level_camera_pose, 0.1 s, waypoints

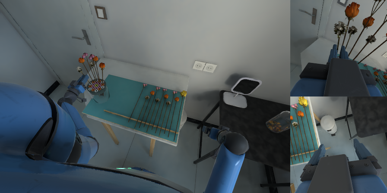R 364 655 243, 20 85 49, 93 0 -38, 94. L -403 620 613, 25 2 97, 95 -21 -24, 14. Base. Head 22 54. Camera 833, 0 81 59, 100 0 0
R591664311520585549593500462094 L399655403525502597595479476014 B500500500 E500500

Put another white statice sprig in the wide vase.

R591664311519585549593500463094 L399655403525503597595480476013 E501500
